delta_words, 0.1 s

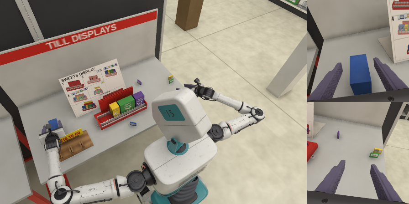R 257 1078 979, -48 57 66, 81 0 59, 64. L -576 1128 671, -39 50 77, 89 0 45, 79. Base. Camera 2108, 4 79 61, 100 -5 0

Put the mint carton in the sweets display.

R right 0 L left 5 down 20 away 10 tipaway 0 B500500500
